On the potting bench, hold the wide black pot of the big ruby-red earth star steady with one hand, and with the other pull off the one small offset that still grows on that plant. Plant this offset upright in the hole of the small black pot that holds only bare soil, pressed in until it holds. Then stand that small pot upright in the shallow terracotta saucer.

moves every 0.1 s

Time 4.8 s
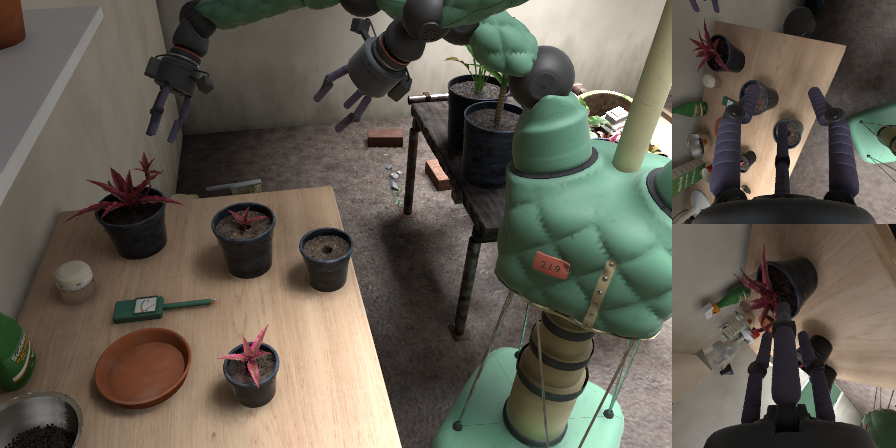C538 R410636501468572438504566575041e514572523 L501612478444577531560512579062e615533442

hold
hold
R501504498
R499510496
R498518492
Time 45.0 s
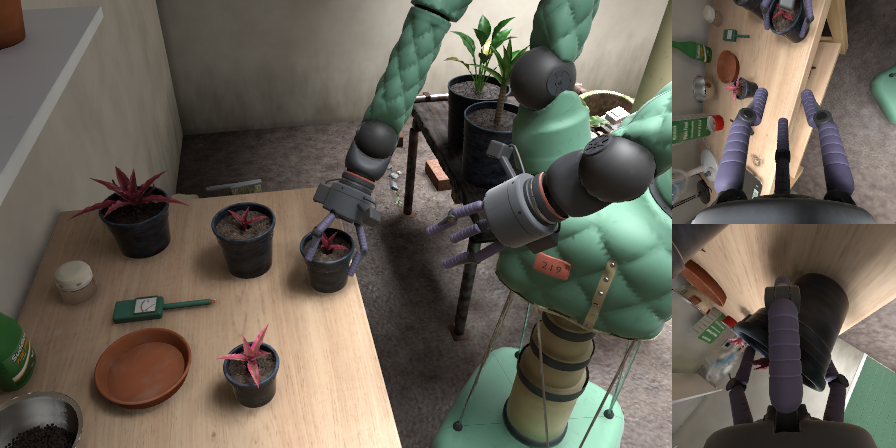C538 R494670441460573445543568559095e562556505 L541627403436571531563524574045e648533405

R492473493500499501500 L502498500
R487473487
R482474481
R475477473499499500500
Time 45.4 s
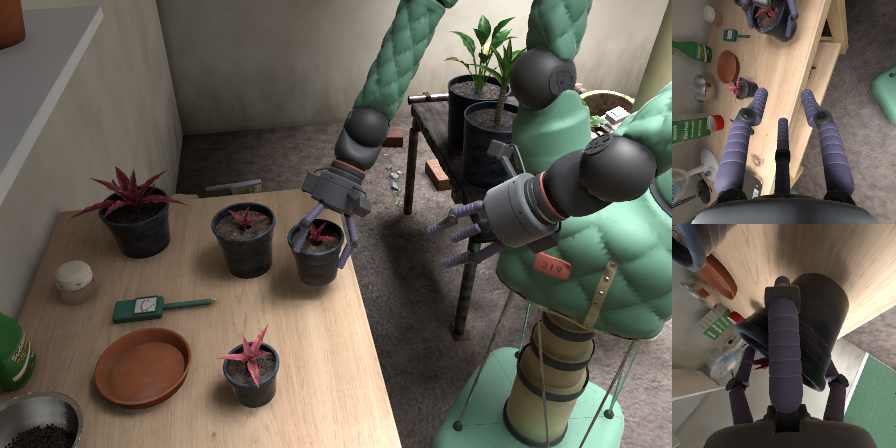C538 R488661435460573445542568560095e559550505 L541627403436571531563524574045e648533405

R470482467
R464488461500499500500
R461493458500499500500
R460495457
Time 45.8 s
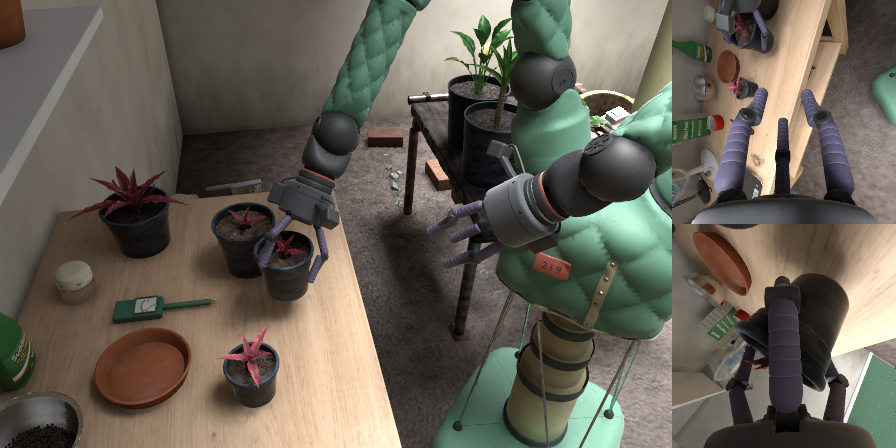C538 R475658421462573444542568560095e545549497 L541627403436571531563524574045e648533405

R460496459499499501500
R460496463
R460496467500499501500
R461496471
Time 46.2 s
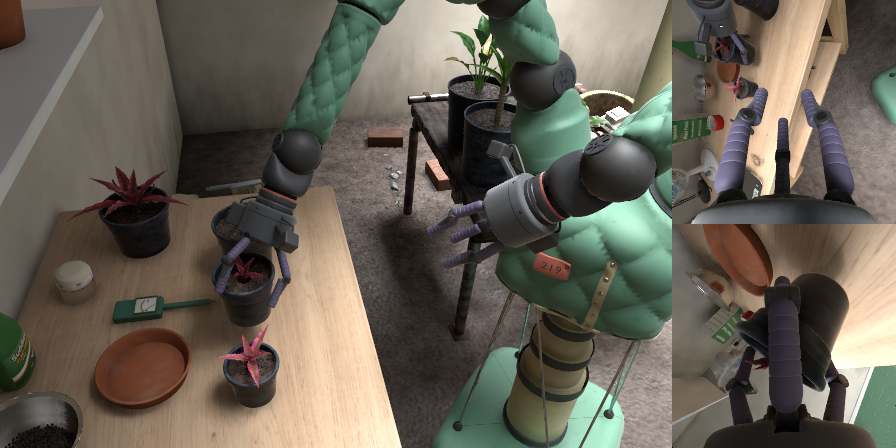C538 R462658409462573443541568561095e531552487 L541627403436571531563524574045e648533405

R463496475e470511478
R464497478
R463495480499499501500
R461496480
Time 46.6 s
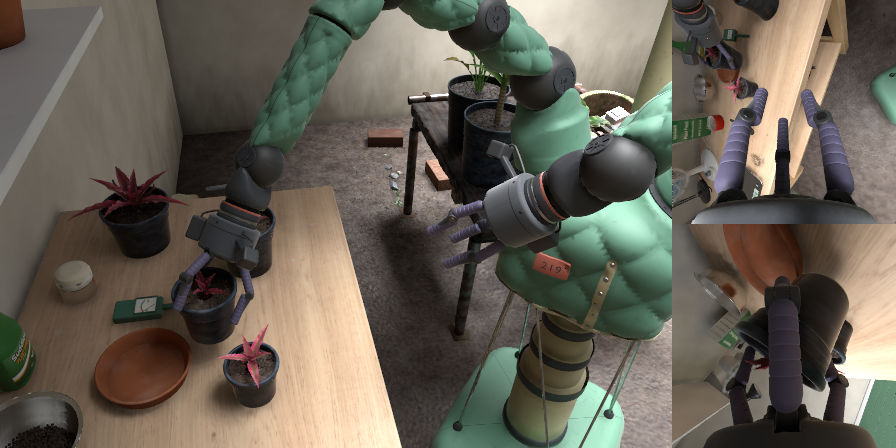C538 R448658400462573443540568561095e521556480 L541627403436571531563524574045e648533405

R460497481
R457497480
R459498480500500501500
R463499482
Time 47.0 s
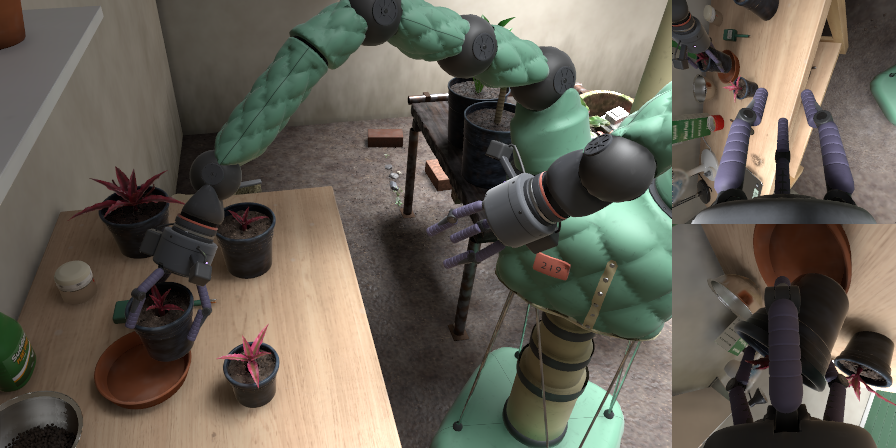C538 R431659391463573442540568561095e515568473 L541627403436571531563524574045e648533405

R470500486500499501500
R477500490
R486500494
R494498497
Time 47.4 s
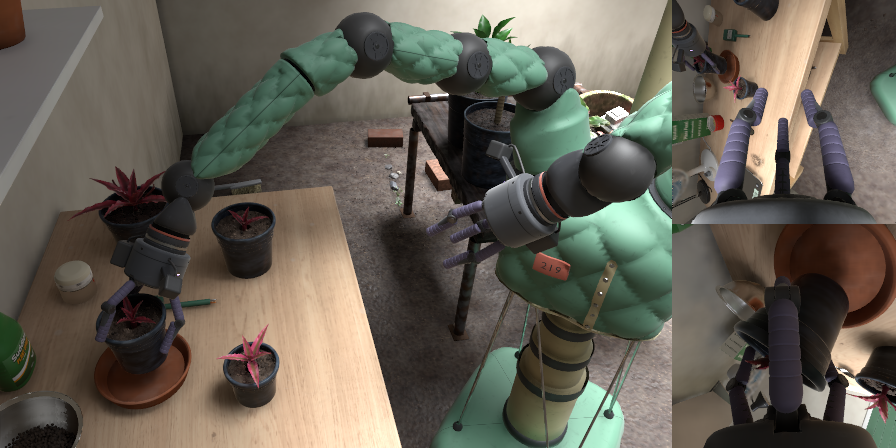C538 R424660387463573442539568562095e512579468 L541627403436571531563524574045e648532405

R499497499
hold
hold
hold
R502501501
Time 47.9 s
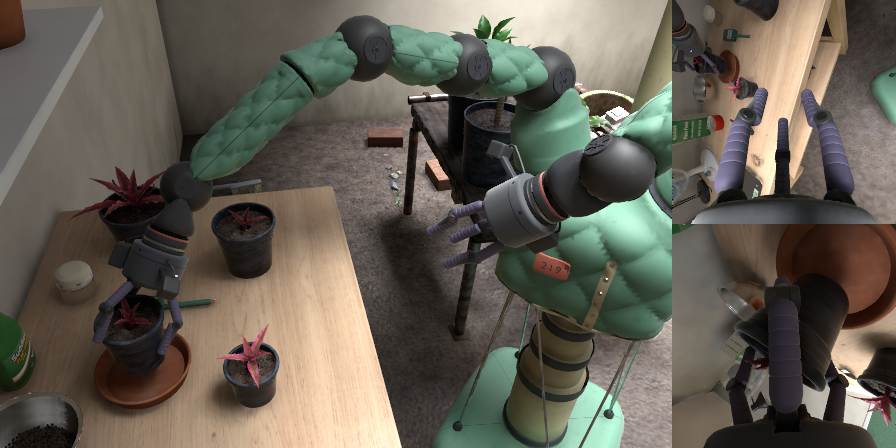C538 R423660387463573442539569562095e512580467 L541627403436571531563524574045e648533405

R502504501
R502509501
R502511501
R502512501
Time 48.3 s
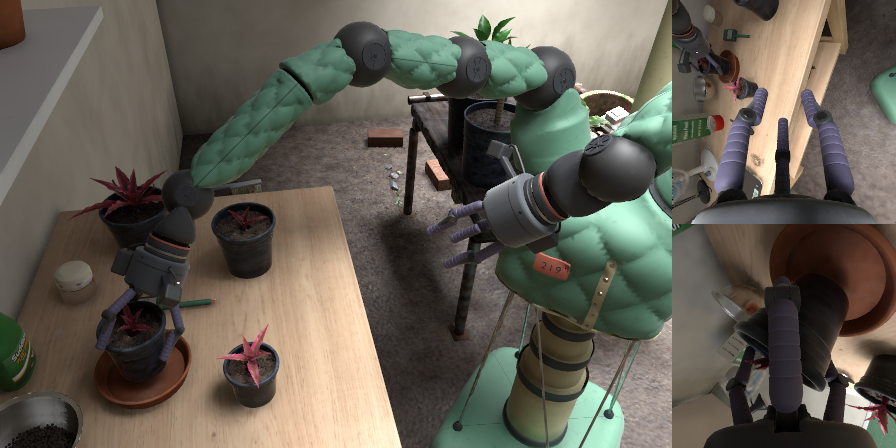C538 R423665387463573442539569562095e512582467 L541627403436571531563524574045e648533405

R502510501
R502507501
R502506501
R502504501
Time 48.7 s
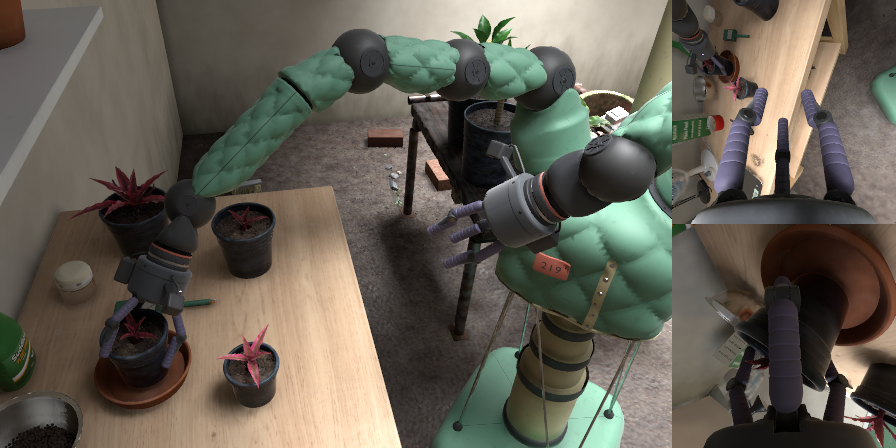C538 R423668387463573442539569562095e511585467 L541627403436571531563524574045e648533405

R502503501
hold
hold
R502498501500500500510
hold
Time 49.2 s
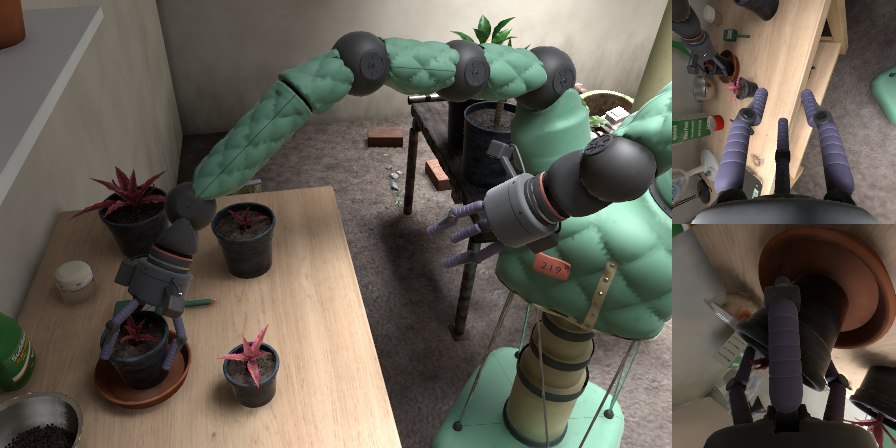C538 R423669387463573442539569562095e511586466 L541627403436571531563524574045e648533405

hold
hold
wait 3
R502497500
R502496501
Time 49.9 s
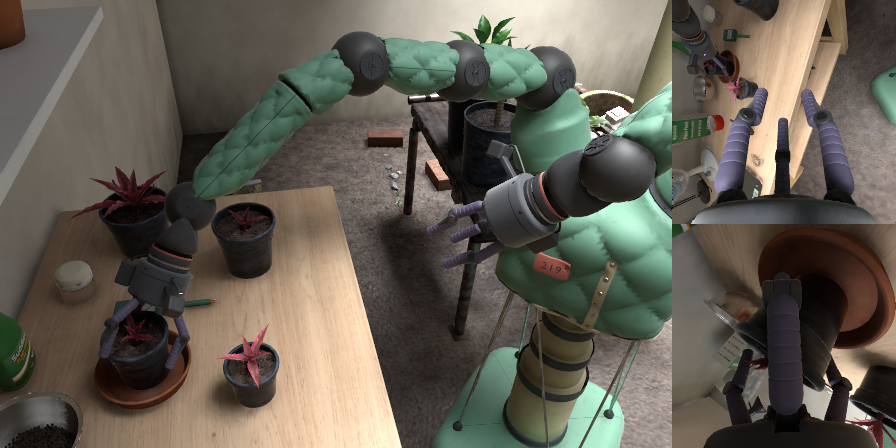C538 R423669387463573442539569562102e511586466 L541627403436571531563524574045e648533405

R503492502
R505488505
R507481508
R509474510
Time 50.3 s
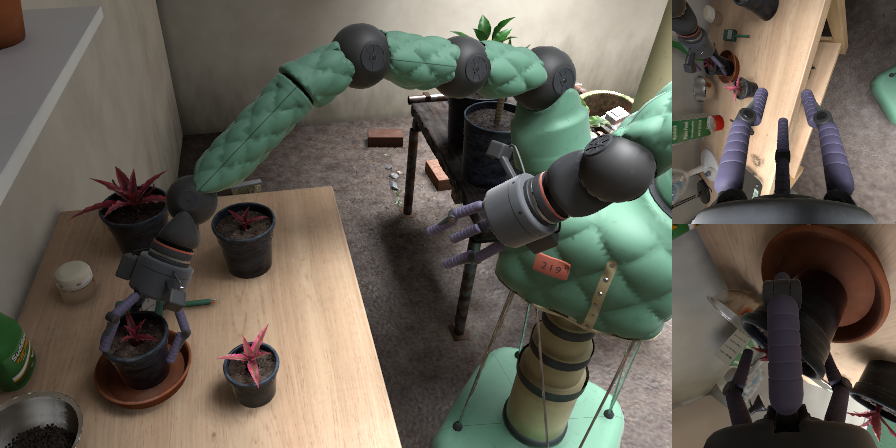C538 R424666388463573442539569562102e511582468 L541627403436571531563524574045e648533405

R510464513
R511458515
R512453517
R513452517
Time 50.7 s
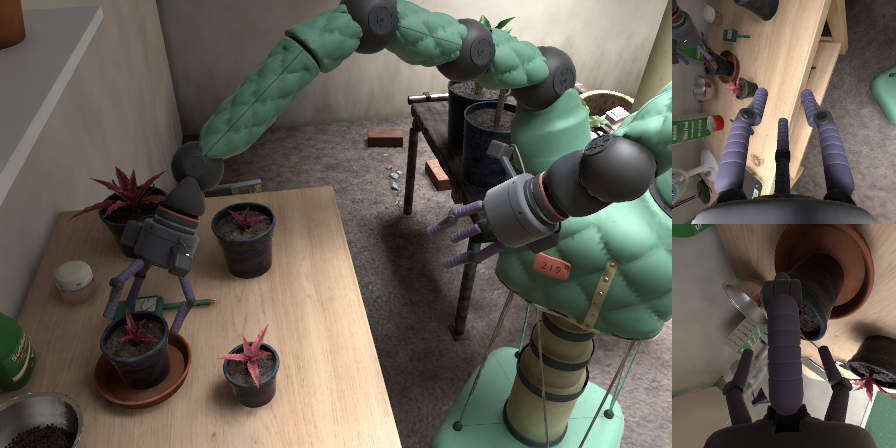C538 R427653393463573442539569561102e514569473 L541627403436571531563524574045e648533405

R512456515
R510463513
R507476508
hold
